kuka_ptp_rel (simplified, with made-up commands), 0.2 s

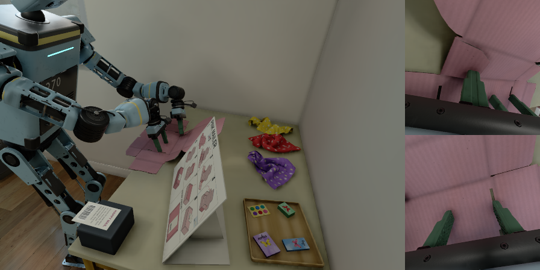R joints 76 0 -85 72 42 -83 85, 502 43 17, 30 -6 -95, -20 -98 0, 68. L joints 53 20 -29 73 56 -77 14, 579 158 34, 21 -49 -85, -15 -87 47, 0. Torso joints 482. Base. Camera 706 -896 652, -1 86 -51, 100 5 7

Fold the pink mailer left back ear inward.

R: PTP_REL {A1 1.11, A2 0.11, A3 0.64, A4 2.19, A5 0.30, A6 -2.84, A7 0.62}
R: GRIP(67.8)
L: PTP_REL {A1 -1.13, A2 4.50, A3 2.34, A4 9.01, A5 2.31, A6 -5.37, A7 3.58}
